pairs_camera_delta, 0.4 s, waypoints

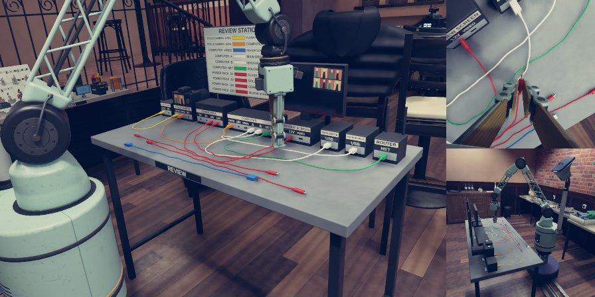R 176 -27 1128, 9 94 34, 9 33 -94, 11. Base. Camera 466, -8 -93 -36

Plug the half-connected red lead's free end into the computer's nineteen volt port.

position x=-49 y=-27 z=+87 rotation rx=-1.4 ry=-29.1 rz=-9.8 grip=-11 | base forward=+0 left=+0 turn_left=+0.0
